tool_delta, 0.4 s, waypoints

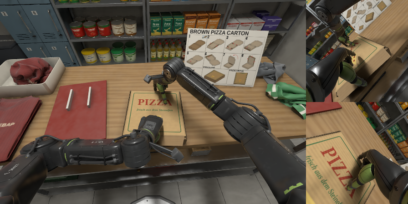R 35 522 500, 6 99 -14, -40 15 90, 68, tips 15 -13 123, 16 97 126, 6 43 74, -10 40 66, -21 39 60. L 14 503 277, 7 97 23, -27 24 -93, 67, tips 15 8 124, 15 -106 124, 6 -43 75, -10 -40 66, -22 -39 59. Base. Head 0 49. Camera 577, 0 75 66, 100 0 0

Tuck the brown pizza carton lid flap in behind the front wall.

R500500501500500500497t501501500i500495500m500500500r500500499l500500500 L500502505498500500504t500504499i500499500m500500500r500500499l500500500 B500500500 E501499
